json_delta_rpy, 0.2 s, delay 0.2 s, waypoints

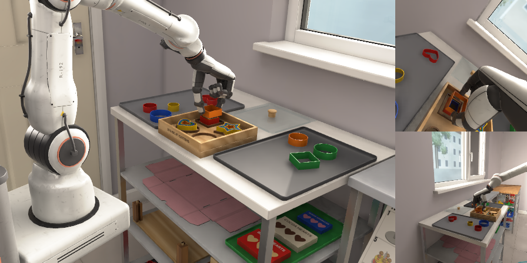R 615 -33 928, 1 -1 -100, 97 -25 1, 30, tips 21 31 177, 21 103 178, 9 62 100, -14 57 89, -31 57 80. Base. Camera -435 -804 1391, 72 57 -39, 63 -78 3

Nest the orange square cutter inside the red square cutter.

{"arm": {"position": {"x": -1.1, "y": 1.1, "z": -12.4}, "rotation": {"roll": 0.2, "pitch": -0.1, "yaw": 0.3}, "grip": 0.11, "thumb": {"thumb_x": -0.1, "thumb_y": 2.9, "thumb_z": -0.6}, "index": {"index_x": 0.2, "index_y": -3.2, "index_z": 0.3}, "middle": {"middle_x": 0.0, "middle_y": 0.8, "middle_z": -0.1}, "ring": {"ring_x": -0.4, "ring_y": 0.8, "ring_z": -0.3}, "little": {"little_x": 1.0, "little_y": 0.0, "little_z": -1.6}}, "base": {"forward": 0.3, "left": 0.0, "turn_left": 0.0}}
